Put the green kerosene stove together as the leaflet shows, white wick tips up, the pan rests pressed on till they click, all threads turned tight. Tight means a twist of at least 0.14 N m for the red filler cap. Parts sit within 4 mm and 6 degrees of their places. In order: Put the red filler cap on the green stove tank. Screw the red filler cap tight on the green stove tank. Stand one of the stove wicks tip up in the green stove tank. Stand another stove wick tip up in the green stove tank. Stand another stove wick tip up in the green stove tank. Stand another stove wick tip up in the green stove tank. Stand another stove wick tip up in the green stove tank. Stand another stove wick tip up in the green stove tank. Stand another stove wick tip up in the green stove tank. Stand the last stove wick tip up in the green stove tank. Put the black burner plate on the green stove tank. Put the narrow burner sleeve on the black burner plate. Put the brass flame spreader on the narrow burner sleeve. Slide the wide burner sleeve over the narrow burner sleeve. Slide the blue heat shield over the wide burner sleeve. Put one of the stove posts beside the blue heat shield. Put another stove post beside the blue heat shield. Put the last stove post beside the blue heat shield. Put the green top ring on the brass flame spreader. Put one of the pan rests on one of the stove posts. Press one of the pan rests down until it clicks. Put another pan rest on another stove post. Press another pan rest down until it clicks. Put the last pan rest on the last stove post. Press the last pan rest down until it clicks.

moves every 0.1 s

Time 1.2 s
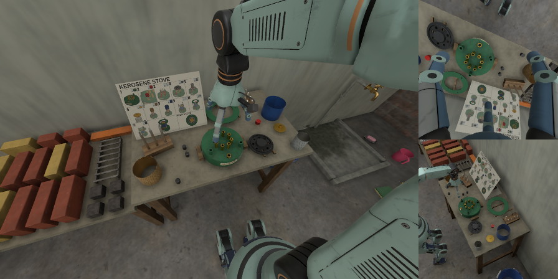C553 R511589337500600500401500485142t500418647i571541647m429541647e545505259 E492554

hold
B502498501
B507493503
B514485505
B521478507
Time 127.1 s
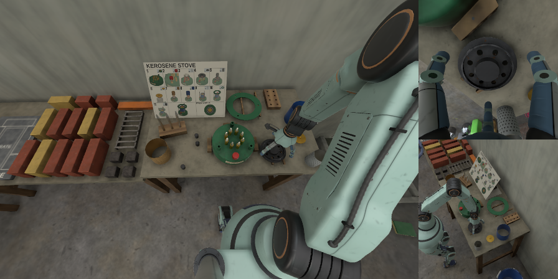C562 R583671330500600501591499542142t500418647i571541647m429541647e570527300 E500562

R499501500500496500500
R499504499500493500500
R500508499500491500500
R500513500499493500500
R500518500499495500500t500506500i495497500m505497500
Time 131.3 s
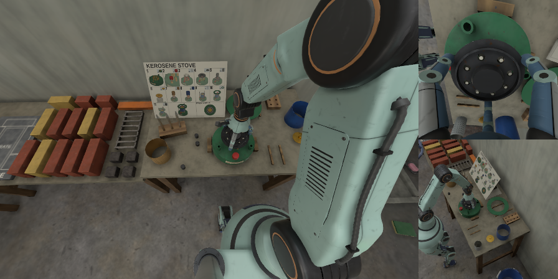C562 R529655339500600500534500594129t500427648i562535649m437536649e541518292 E500562

R500509500
R500508500
R500506500
hold
R500500500
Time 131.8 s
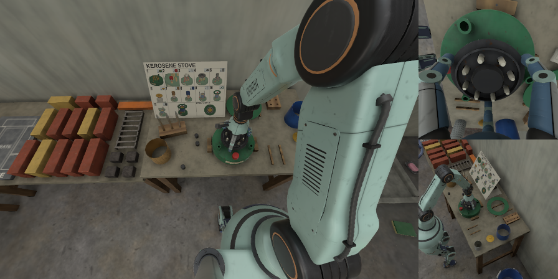C562 R529658339500600500534500594129t500427648i562536649m437536649e540520295 E500562

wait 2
R500501500t500517503i478489503m522487504
R500502500t500506501i493496502m507496502
Rt500499500i501500500m499500500
Rt500497500i503501500m498501500
Rt500495500m498501500
Rm499501501
Rt500496499i501501500m499501500
R500499500i503502499m498502499
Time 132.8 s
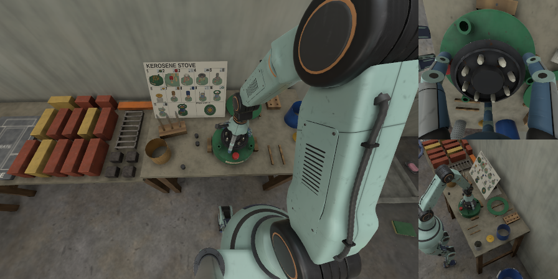C562 R529659339500600500534500594139t500420648i565537649m433538649e540521295 E500562

R500493500t500498499i504503499m497502499
R501486500t500504499i499500498m501499498
R503478499t500512499i493496498m508495498
R509475497m508495499
R524478494t500510499i492495499m509495499
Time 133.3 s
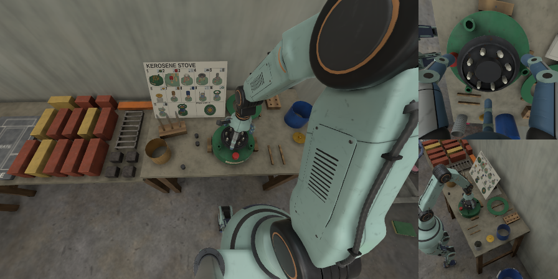C562 R531650338500600501534499594125t500429647i561535647m439535647e542516289 E500562

R539485491t500507500i490494500m510494500
R548490489t500506500i489494500m510494500
R550495488t500506500i489494500m511494500
R550498489500501499500t500506500i491495500m509495500
R550500489t500507500i496497500m505498500
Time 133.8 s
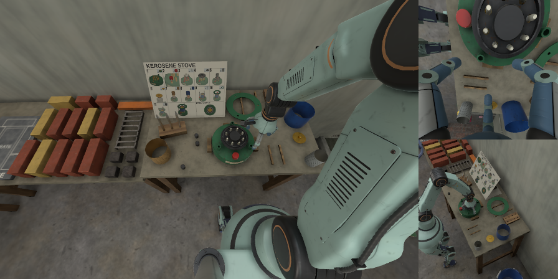C562 R555645333499600501535499594096t500440646i547527647m453527647e553511282 E500562

R552502489t500508500i496498500m503498500
R552503488t500505500i499500500m501500500
R551504489i491495499m509495499
R551504489t500501500i499499500m501499500
R552505489t500502500i497498500m503498500
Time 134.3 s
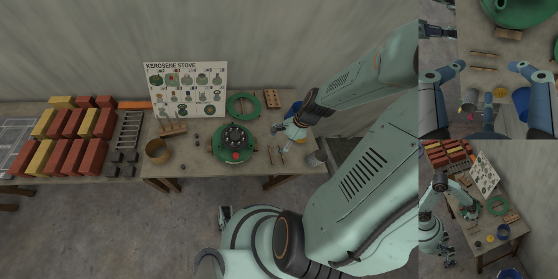C562 R583647326499600501535500594082t500447646i540524646m460523646e564511281 E500562

R552506489t500503500i503501500m497502500
R550507489t500503500i502501500m498501500
R550507489
R550508489
R550509489
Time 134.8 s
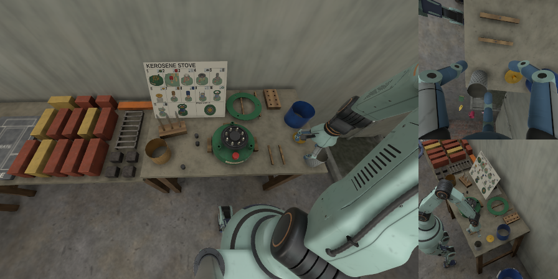C562 R608650321499600501535500594083t500450646i543525646m457525646e578516282 E500562

R548511489499501499500
R542511491
R530511494
R517509496
R507505498
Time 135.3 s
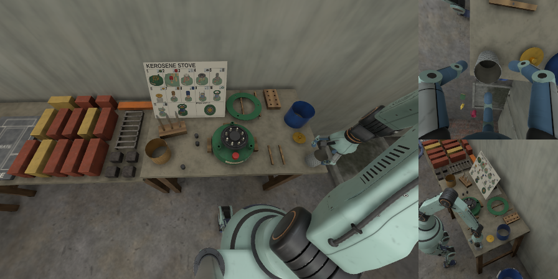C562 R630656316500600500536500593083t500450646i543525646m457525646e590522284 E500562

hold
hold
R501503501501500499500
R502508501
R501515501
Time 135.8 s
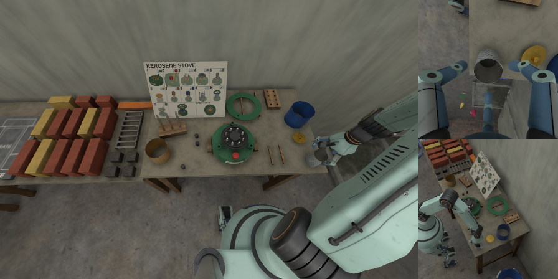C562 R631658316501600501536499593083t500450646i543525646m457525646e591523285 E500562

R500519501t500506500i495497500m505497500
R500517501t500512500i490494500m510494500
R500512500t500512500i490494500m510494500
Rt500501500i498499500m502499500
Rt500504499i494496499m506496499
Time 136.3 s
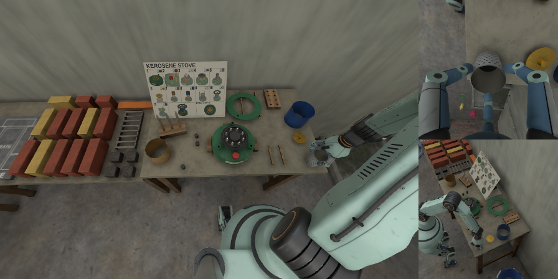C562 R631665316501600501536499593064t500460647i535520646m465520646e594528288 E500562

Rt500509498i488493497m512493497
R500501500t500514497i483490495m517490495
hold
hold
R500493500
R497485500i485492496
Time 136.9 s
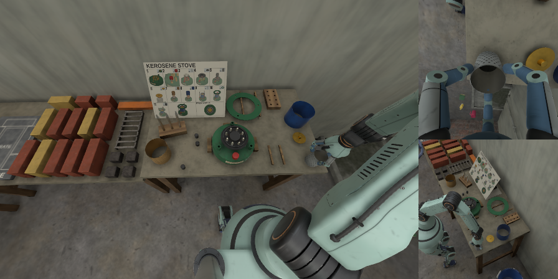C562 R631665316501600501536499593061t500461646i533519646m467519646e594527287 E500562

R485479503
R471476506
R460475509
R453477510
R449479511
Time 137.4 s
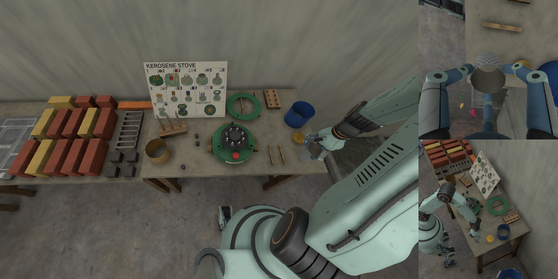C562 R615652319501600501536499593061t500461646i533519646m467519646e580517283 E500562

R448480512
R448481512
R448483512
R447484511
R448484512
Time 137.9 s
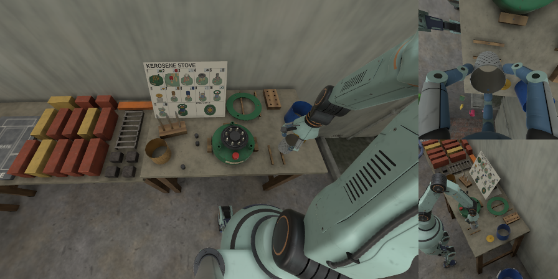C562 R589643325502600501536499593061t500461646i533519646m467519646e563510277 E500562

R447485512
R446486512
R447487512
R446487512
R446489512
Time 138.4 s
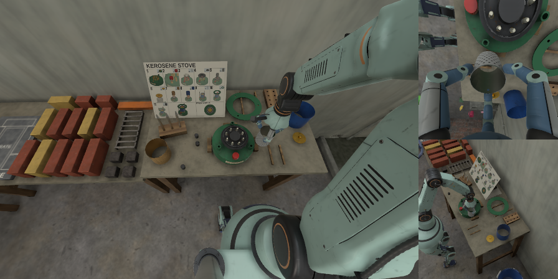C562 R557634332502600501536499593061t500461646i533519646m467519646e552507273 E500562

R446490513
R448494513
R452497512
R464502509
R479506505
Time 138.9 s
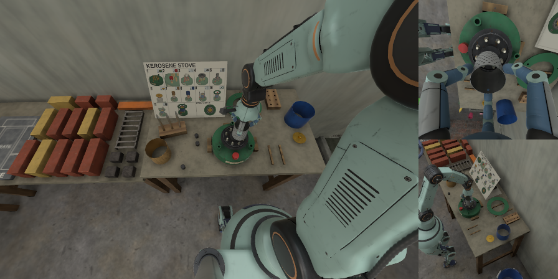C562 R532632338502600501536499593061t500461646i533519646m467519646e545508276 E500562

R491505502
hold
R500500500500500501500
hold
hold
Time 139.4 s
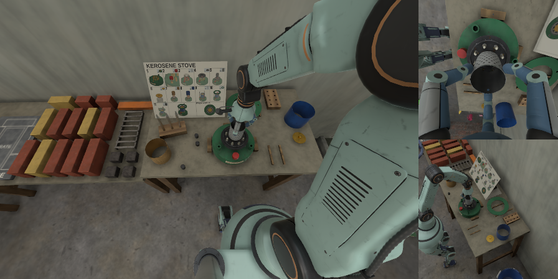C562 R529633338501600501536499593061t500461646i533519646m467519646e544509278 E500562

R500504501
R501508501
R501511501
R500512501
R500511500
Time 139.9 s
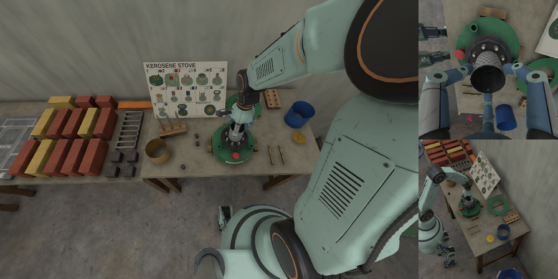C562 R530638339501600501536499593061t500461646i533519646m467519646e543511281 E500562

R500509500
R500505500
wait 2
R500501500t500509498i489494497m512494497
Rt500503499i496498499m504498499
R500502500t500499500i501501500m499500500
Rt500497500i503501500m497501500
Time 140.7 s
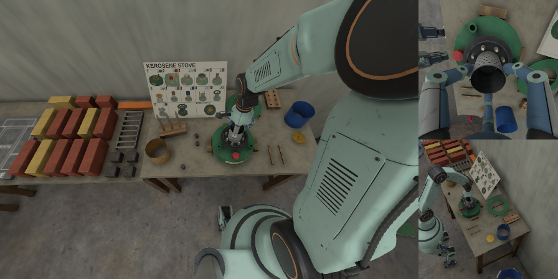C562 R530640339501600501536499593063t500460646i534519646m466520646e543512283 E500562

Rt500495500i504502500m496502500
R500500500t500490500i509505500m492505500
Rt500492500i507504500
Rt500496500
R500499500
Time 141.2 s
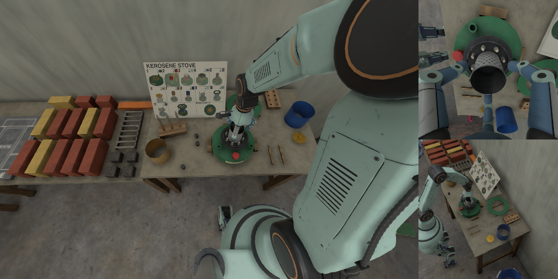C562 R530640339501600501536499593081t500451646i542524646m458524646e543512283 E500562

R500492500
R501485500t500506500i494497500m505497500
R507481500t500512500i489494500m511494500
R516481502t500512500
R532491504t500512500i490494500m510494500
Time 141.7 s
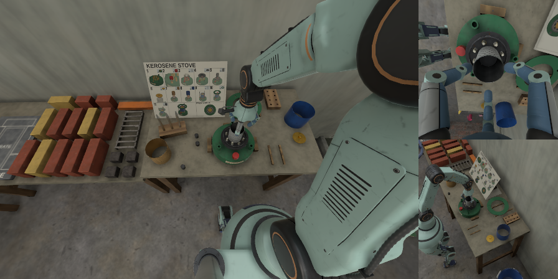C562 R533633339501600501536499593063t500461646i534520646m465520646e545509278 E500562

R546502506t500512500i490494500m510494500
R552511506t500511500i490495500m510494500
R553515506t500505500i491495500m510494500
R553517506t500505500i496498500m504498500
R552519506i497498500m504498500
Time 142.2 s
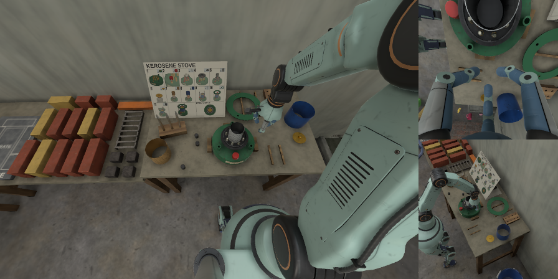C562 R557637342500600500536500593036t500474646i522513646m478513646e554511283 E500562

R553520507t500503499i497498499m503498499
R551520507t500501500i498499500m502499500
R551521506t500504499i495497498m505497498
R551523506t500499501i501501501m499500501
R551523506t500504499i495497498m505497498
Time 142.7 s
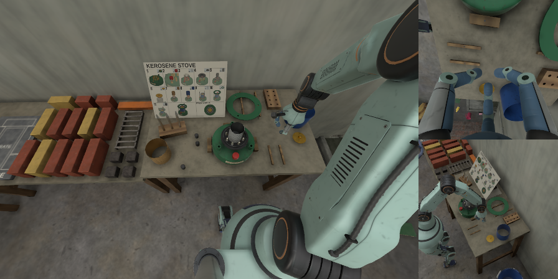C562 R588650346500600500536500593026t500478646i518510645m482510645e567520293 E500562

R550524506t500499500i502501501m498501501
R549524506t500499501
R550525506t500498501
R547526506
R542526505
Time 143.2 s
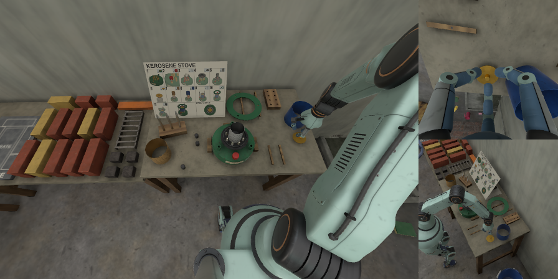C562 R613662348500600500536500593029t500477647i519511646m481511646e584534301 E500562

R529520504
R516514502
R507507501
R502503500
hold
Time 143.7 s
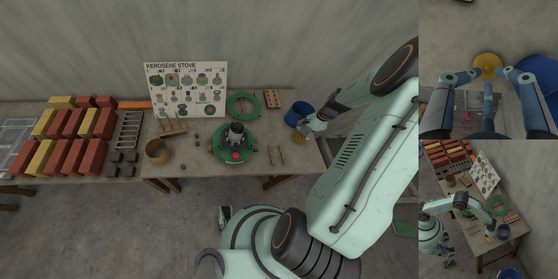C562 R624670350500600500536499593029t500477647i520511646m480511646e590541304 E500562

R499500500
hold
hold
R500507500
R500515499t500505500i497498500m504498500
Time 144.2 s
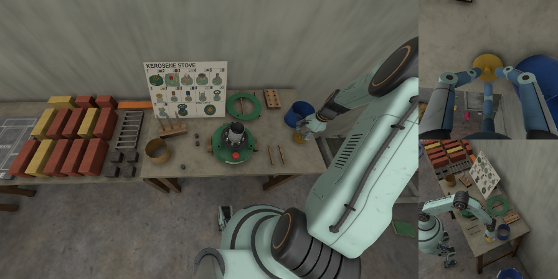C562 R624672350500600500536499593029t500477647i520511646m480511646e590541305 E500562

R500518499
R500516500t500505500i496498500
R500509500t500505500i496498500m504498500
Rt500505500i496498500m504498500
Rt500505500i496498500m504498500
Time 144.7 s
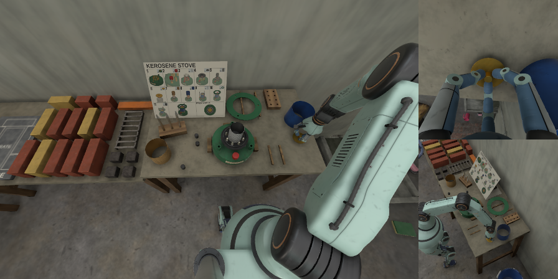C562 R624677349500600500536499593015t500486647i514508646m486508647e591545307 E500562

Rt500505500i496498500m504498500
Rt500501500i496498500m499500500
Rt500502499i499499500m501499499
Rt500506497i495497497m507495496
Rt500509495i491494494m512493494
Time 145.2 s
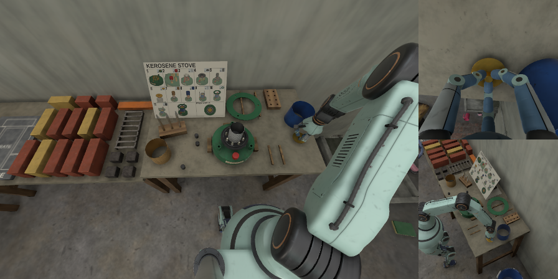C562 R624677349500600501536499593012t500488647i512507646m487508646e591545306 E500562

R500499500
R500493500t500508496m510494495
R498485500i492495496
R487476498
R474469497
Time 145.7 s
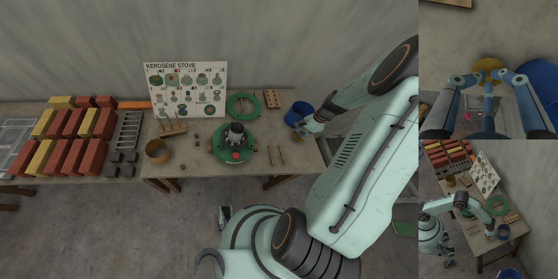C562 R620670349501600501536499593011t500488646i512507646m488508646e589541304 E500562

R463466496t500509496i490495494m511493494
R456466495t500510495i489494493m512492493
R454468494t500511495i487493493m514491492
R454470494499500501500i488493493
R453471494
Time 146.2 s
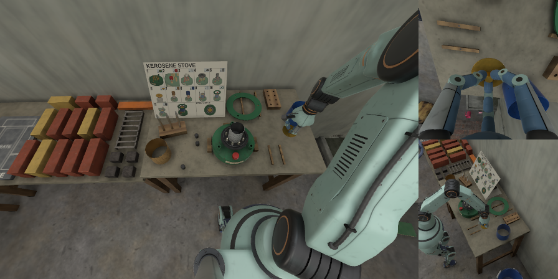C562 R597652346501600501536499593010t500489646i511507646m488508646e573524296 E500562

R452472494
R450472494
R450473495
R451474495
R450475494
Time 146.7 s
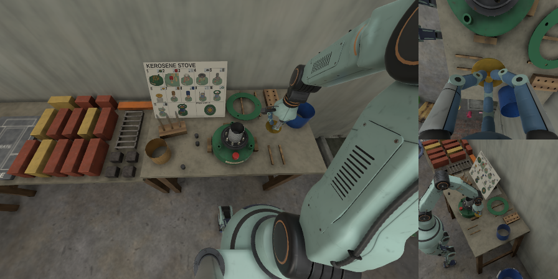C562 R570638343501600500536499593010t500489646i511507646m488508646e558513285 E500562

R449476494
R449478494
R448480494
R447482494
R449489495
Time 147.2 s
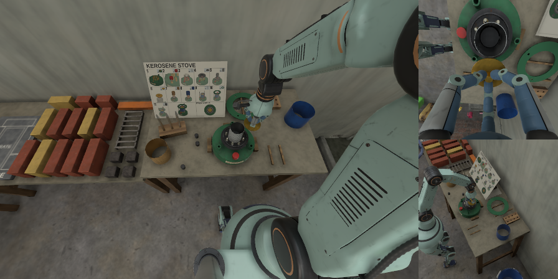C562 R541627340501600501536499593010t500489646i511507646m488508646e549507274 E500562

R452496496
R468505497
R484511499
R495509500
hold
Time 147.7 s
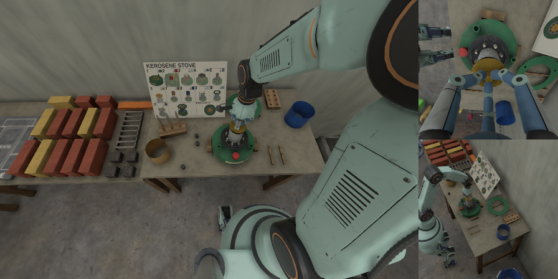C562 R529630338501600500536500593010t500489646i511507646m488508646e544508275 E500562

hold
hold
R500502500500500499500
R500505500499500498500
R500507500499500498500
R500507500
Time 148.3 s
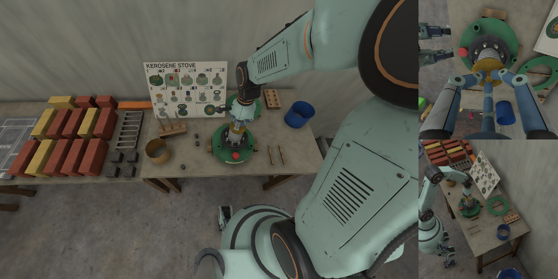C562 R529631339502600499536500593010t500489646i511507646m488508646e544509277 E500562

R500507500
R500506500
R500504500
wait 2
R500502500t500505498i494497497m507496497
Rt500499500i499500500m501500500
Rt500498500i502501500m498501500
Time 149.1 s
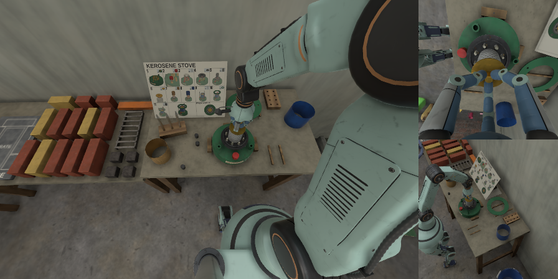C562 R529634339503600500536500593011t500488647i512507646m487508647e543510279 E500562

Rt500496500i504502500m496502500
Rt500489500i508505500m492504500
Rt500488500i508505500m492504500
Rt500488500i505502501m495503500
R500500500t500492500i502501501m499500500
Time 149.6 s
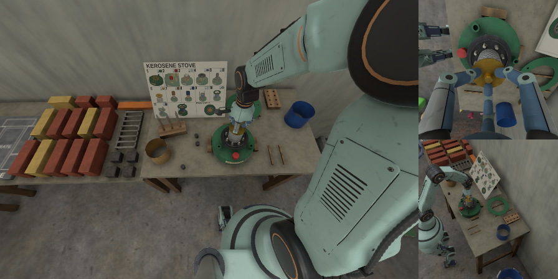C562 R529634339503600499536500593030t500477646i519511646m480512647e543510279 E500562

R500494500t500498500
R499486500t500495500i509505501m494503500
R491479499t500484500i518510500m483510500
R479477497t500473500i527515500m474515500
R464485495t500466500i531518500m468518500
